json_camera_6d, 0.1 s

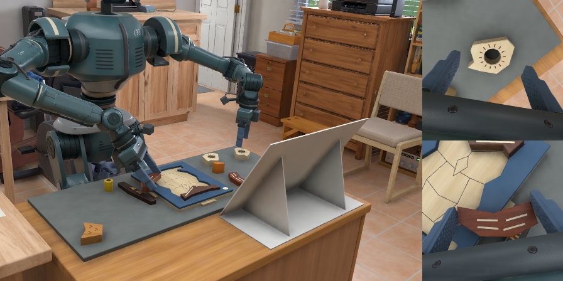R -164 108 1319, 56 79 27, -2 33 -94, 94. L 111 -5 1628, -13 92 36, 30 -31 90, 82. Base. Camera 633, 7 -94 -35
{"right": {"position": [-0.164, 0.108, 1.319], "rotation": [0.831, -0.519, -0.201, -0.019, 0.335, -0.942], "gripper": 0.094}, "left": {"position": [0.111, -0.005, 1.628], "rotation": [-0.946, -0.226, 0.234, 0.298, -0.312, 0.902], "gripper": 0.082}, "base": [0.000, 0.000, 0.000]}

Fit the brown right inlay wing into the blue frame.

{"right": {"position": [-0.159, 0.104, 1.331], "rotation": [0.825, -0.559, -0.088, 0.137, 0.349, -0.927], "gripper": 0.084}, "left": {"position": [0.111, -0.005, 1.628], "rotation": [-0.946, -0.226, 0.234, 0.298, -0.312, 0.902], "gripper": 0.082}, "base": [0.000, 0.000, 0.000]}
